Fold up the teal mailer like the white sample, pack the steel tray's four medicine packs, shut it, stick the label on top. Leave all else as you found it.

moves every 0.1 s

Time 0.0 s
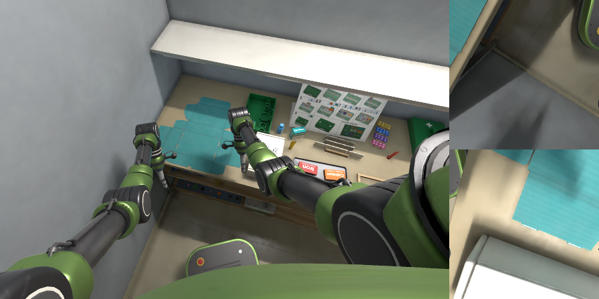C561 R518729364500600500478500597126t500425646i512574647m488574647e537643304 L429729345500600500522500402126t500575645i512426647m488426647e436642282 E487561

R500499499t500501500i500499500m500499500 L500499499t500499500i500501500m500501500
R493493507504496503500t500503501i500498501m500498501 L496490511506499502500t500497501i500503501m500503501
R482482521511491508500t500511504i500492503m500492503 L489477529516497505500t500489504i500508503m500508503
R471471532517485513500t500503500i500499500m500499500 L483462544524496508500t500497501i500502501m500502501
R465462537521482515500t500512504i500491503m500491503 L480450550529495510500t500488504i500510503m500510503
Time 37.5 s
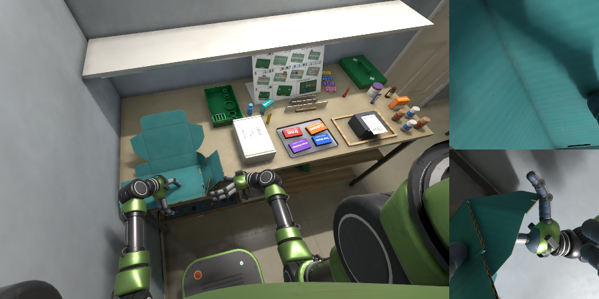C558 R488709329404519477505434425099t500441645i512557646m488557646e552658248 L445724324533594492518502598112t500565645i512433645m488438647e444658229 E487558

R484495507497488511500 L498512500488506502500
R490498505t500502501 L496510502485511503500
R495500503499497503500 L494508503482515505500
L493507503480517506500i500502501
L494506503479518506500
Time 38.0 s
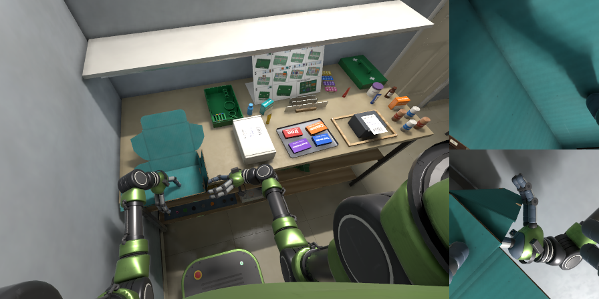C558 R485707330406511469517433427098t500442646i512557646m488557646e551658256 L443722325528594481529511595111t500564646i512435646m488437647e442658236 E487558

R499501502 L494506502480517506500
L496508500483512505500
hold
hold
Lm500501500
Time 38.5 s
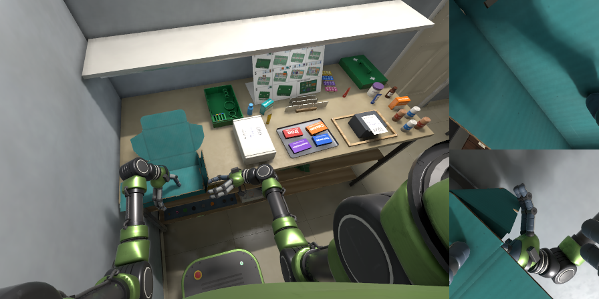C558 R485708330406510469517433427097t500443646i512557646m488557646e551658255 L441720326520592468541522589111t500564646i512435647m488437647e440657245 E487558

Rt500499499 Lt500499500i500503500m500502500
hold
R498501502
R497500506500498501500
R495500511500496502500 Lt500500501
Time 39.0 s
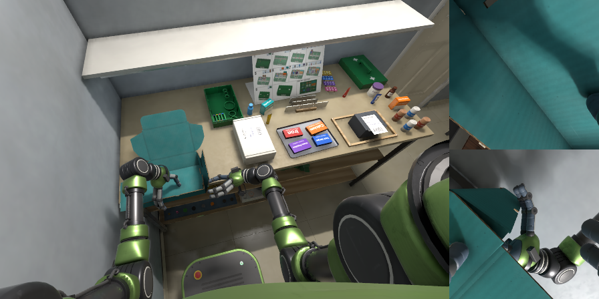C558 R485708330406510468517433428098t500442645i512557646m488557646e551658256 L441720326520592467541522588109t500564645i512437646m488439647e440657245 E487558

R493499515499494503500
R492500519499494503500 Li500500501
R490500528499496501500
R487500538499498499500t500500501
R485499545499500496500 Li500501500
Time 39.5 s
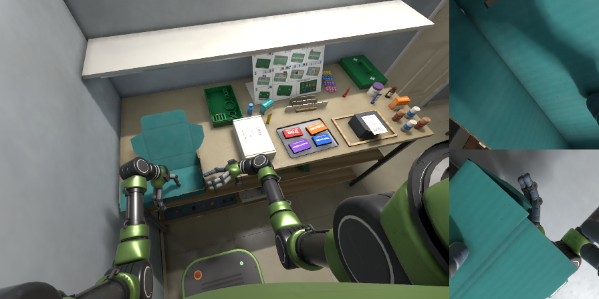C558 R482707340407508463522433429098t500442645i512557646m488557646e549658268 L441720326520592467541522588110t500564645i512436647m488439647e440657245 E487558

R483500547500502494500 Lm500499500
R482500548501504491500
R481501547501505490500
R481502548500506490500
R482503547500507492500
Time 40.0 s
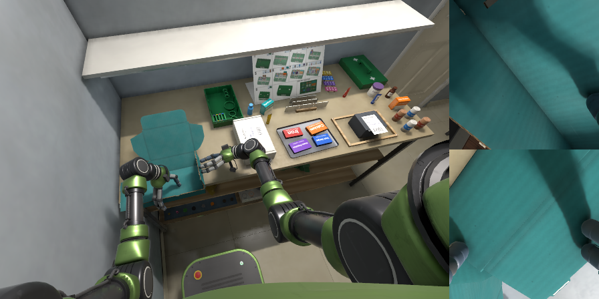C558 R476708358407518468511431429098t500442646i512557646m488558646e545654284 L441720326520592467541522588110t500564645i512436646m488438647e440657245 E487558

R483504548499506494500
R484505544499505496500
R484504530498502500500
R484503514498500503500
R483502501498498505500
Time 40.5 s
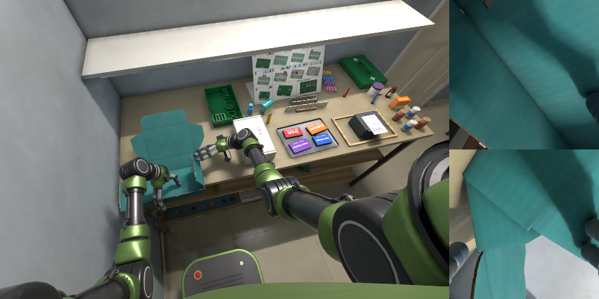C558 R469709371406519471508429430100t500442646i512560646m488557646e541647299 L441720326520592467541522588109t500564645i512436646m488438647e440657245 E487558

R484501494499498506500i500497501
R489500488i500496501
R496499482501500502500
R501499478503501500500i500497501
R503499475504502499500
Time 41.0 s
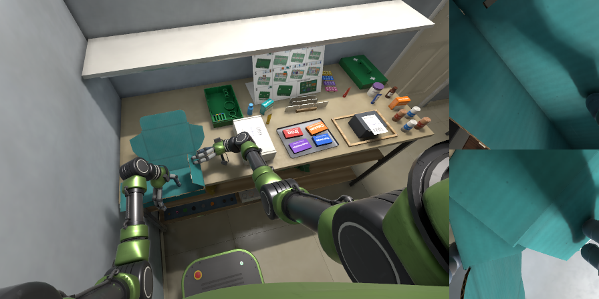C558 R467708366406515470512430429099t500441646i512557646m488557646e540648298 L441720326521592467541522588109t500564645i512436646m488438647e440657244 E487558

R503500474505503499500
R502501475506503498500t500501499
R500502480507500493500
R497502486508495488500
R495502491508492483500t500502500
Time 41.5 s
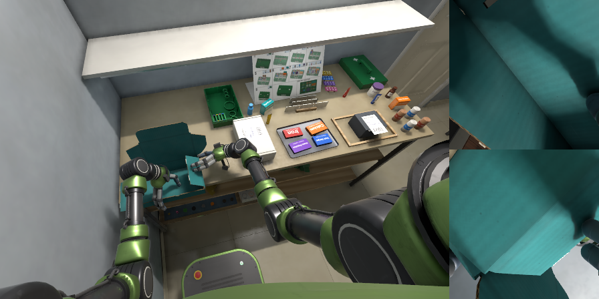C558 R467709359407525471507436424100t500440645i512557647m488557646e543654285 L441720326520592467541522588109t500564645i512436646m488438647e440657245 E487558

R495502494509491481500
R494503494510492480500t500503501
R494504494512494481500
R494505493514497482500t500504501
R495506492516499483500
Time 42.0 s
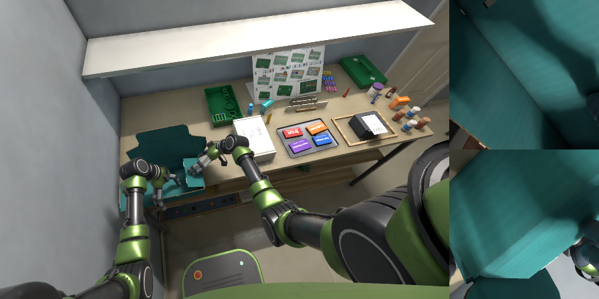C558 R466710358420551469499447415099t500441645i512557647m488557646e541654282 L441720326521592467541522588109t500564645i512436646m488438647e440657245 E487558

R495507492518501486500
R496508492518502489500t500503501
R498506494514502493500
hold
hold
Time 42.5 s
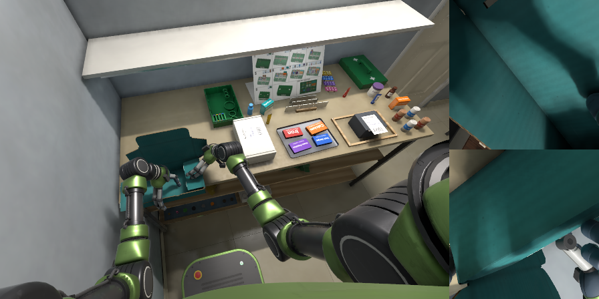C558 R465712356426565482492464407098t500442646i512556647m488557646e542656274 L441720326520592467541522588110t500564645i512436646m488438647e440657245 E487558

R500502498
hold
hold
Ri500499500
Ri500500499
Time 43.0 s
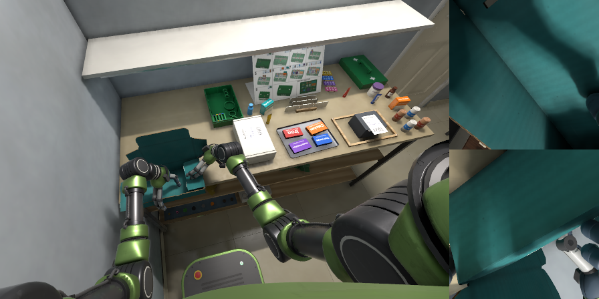C558 R465712356426565482492465407098t500442646i512556647m488557646e542656274 L441720326520592467542522588109t500564645i512436646m488438647e440657245 E487558

R500501499500501499500
R502500501501504495500
R505500502502508490500
R506499503503511486500i500500501
R507498503503513485500t500501500i500499501
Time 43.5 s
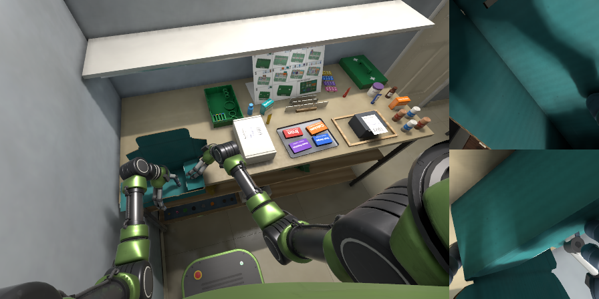C558 R466712357432572489481468407098t500443646i512559646m488557646e542657272 L441720326521592467542522588110t500564645i512436646m488438647e440657245 E487558

R507498503502515484500
R506498502502514485500m500499500
R503499502501511488500t500508501i500491502m500493501
R501500501500508491500t500517500i500483502m500485501
R500500499498506493500t500530498i500473501m500476500
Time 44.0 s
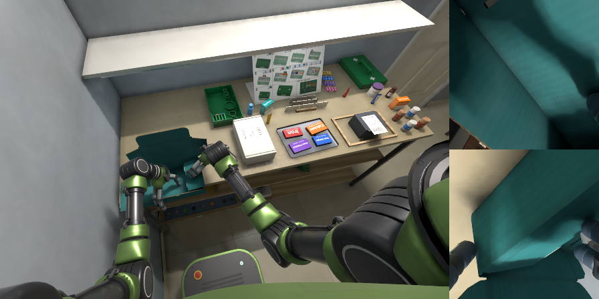C558 R468712358444583500462474412082t500451646i512554647m488548647e541657271 L441720326520592467542522588110t500564645i512436646m488438647e440657245 E487558

R500501498498505494500t500533494i500469498m500474498
R499501496497505495500t500522497i500479499m500485499
R498501495497505495500t500523494i500479496m500486497 L501513494
R497501494496506495500t500511498i500490498m500498499
R497502494496506495500t500501500i500497499m500506500
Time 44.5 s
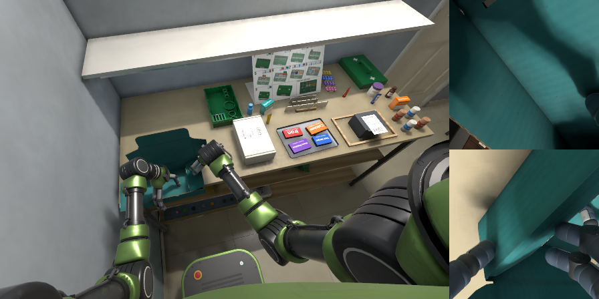C558 R469712357450587501452473417046t500467644i512534646m488526645e539656272 L441720326520592467541522588109t500563645i512436646m488438647e440657245 E487558

R497502493496506496500t500488502i500509501m500519502
R497503493496507496500t500494501i500505501m500511501
R499503493496509496500t500492501i500508501m500509501
R500502495496510496500t500498500i500502500m500501500
R500502495496512496500t500499500
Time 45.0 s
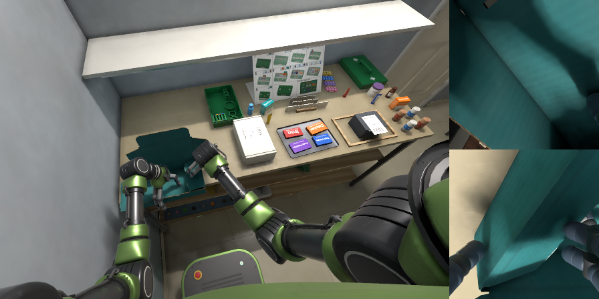C558 R469712354455589502441472424067t500457646i512542647m488540647e538656273 L441720326521592467542522588109t500564645i512436646m488438647e440657245 E487558

R501502495496513496500t500504500i500496500m500497500
R501502494496516497500t500508499i500494499m500494499
R501503492496522498500t500505500i500496500m500496500
R501509486498540499500i500497500
R501515482500553500500
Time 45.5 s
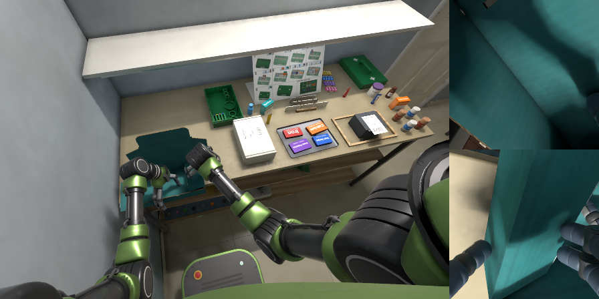C558 R469714351460591511419470449057t500463645i512539646m488536646e536656273 L441720326520592467542522588109t500564645i512436646m488438647e440657245 E487558

R502520485499544497500
R502520492497526493500
R502517499494509491500
R501513502493501489500t500505499i500494500m500495499 Lt500499501i500502501m500501500
R502509503492499488500
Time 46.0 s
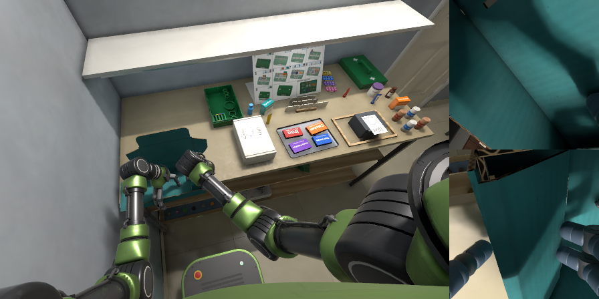C558 R470720348472594518406476477056t500463645i512538646m488535646e531654275 L441720326520592467542522588109t500564645i512436647m488438647e440657245 E487558

R502507503493498488500i500494500m500495500 Li500502500
R504506503493498489500t500504500i500494500m500495500
R505505503495499491500t500504500i500495500
R506504503496499492500t500504500i500495500m500495500
R505503503497500493500t500504500i500495500m500495500
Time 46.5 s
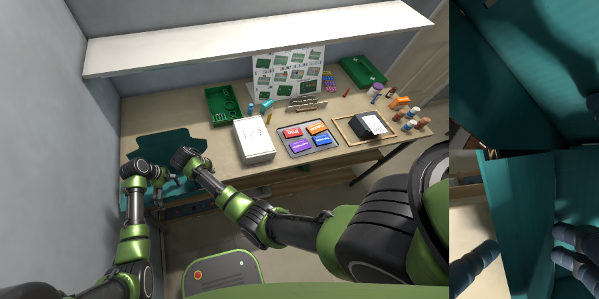C558 R472722349486599509404488476043t500471645i512531646m488530646e525651281 L441720326521592467542522588108t500564645i512438646m488439647e441657245 E487558

R505503502i500495500m500495500
Rt500504499i500495499m500495499
R503501501499500501500t500505499i500494499m500494499
R503500501499500504500t500505499i500494499m500493499
R503500501498500507500t500505499i500494499m500493499
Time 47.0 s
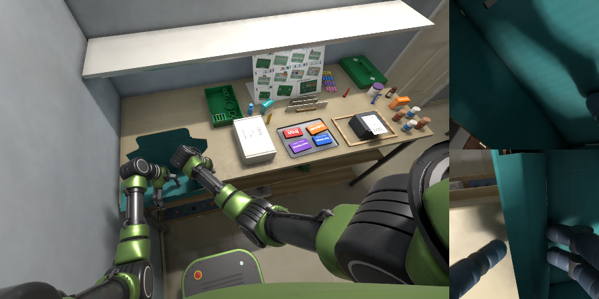C558 R473723349487599507403489477032t500477644i512526646m488525646e525651282 L442720326521592467542522588108t500564645i512438646m488439647e441657245 E487558

R503499501498500508500t500505499i500493499m500492499
R503499501498500508500t500506499i500493499m500492499
R503499501498500508500t500506499i500492498m500491498
R503499502498500508500t500506499i500492498m500490498
R504499502498500508500t500506499i500490498m500489498
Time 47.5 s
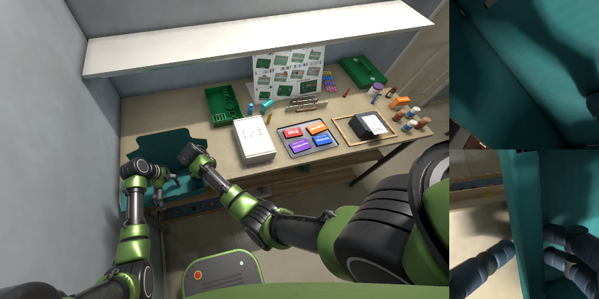C558 R474722349476597505405478477021t500485642i512522646m488522646e528652281 L442720326521592467542522588108t500564645i512438646m488439647e441657245 E487558

R504499502498500508500t500505498i500489497m500488497
R504499502499500508500t500506498i500488497m500487496
R503499501499500508500t500507498i500487497m500485496
R503499501499500508500t500507498i500487496m500485495
R503499501498500508500t500508497i500486496m500484495
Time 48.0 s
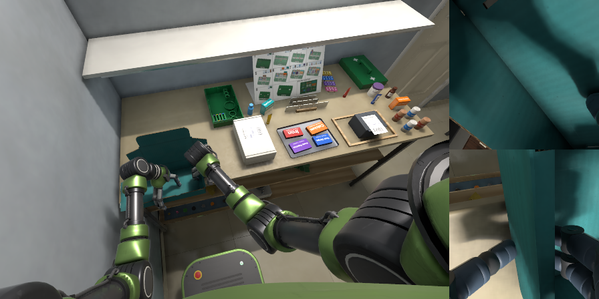C558 R474722349466594503408468477016t500486642i512520646m488520647e532654279 L442720326521592467542522588108t500564645i512438646m488439647e441657245 E487558

R503499501498500508500t500510496i500486495m500484494
Rt500511496i500486495m500484494
Rt500511496i500486495m500484494
Rt500512495m500484494
R501498501t500513495i500486495m500484494
